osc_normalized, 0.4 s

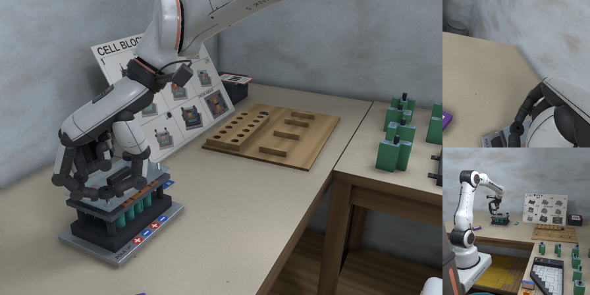R 639 137 105, -9 8 -99, 65 76 0, 9, tips 25 45 154, 26 87 156, 9 64 89, -14 61 79, -31 59 72. Base. Camera 173 497 469, 51 -74 -44, -83 -56 0

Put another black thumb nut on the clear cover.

[0.003, 0.001, -0.035, 0.000, 0.000, 0.000, 1.00, 0.002, -0.032, 0.011, -0.005, 0.025, 0.011, 0.000, 0.000, 0.000, 0.000, 0.000, 0.000, 0.000, 0.000, 0.000, 0.000, 0.000, 0.000]
